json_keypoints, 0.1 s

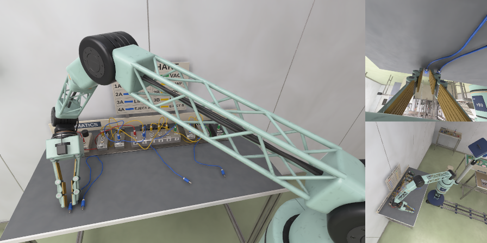R 712 -431 30, -5 77 -64, -100 -7 0, 23. Base. Camera 434 107 721, -23 -80 -56, -97 25 5
{"arm": {"points": [718.8, -522.7, 107.1, 734.1, -429.4, 30.1, 690.7, -432.4, 30.2]}, "base": [0.0, 0.0, 0.000]}

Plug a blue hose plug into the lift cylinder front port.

{"arm": {"points": [719.0, -522.1, 107.6, 722.8, -430.0, 30.1, 702.4, -431.5, 30.1]}}
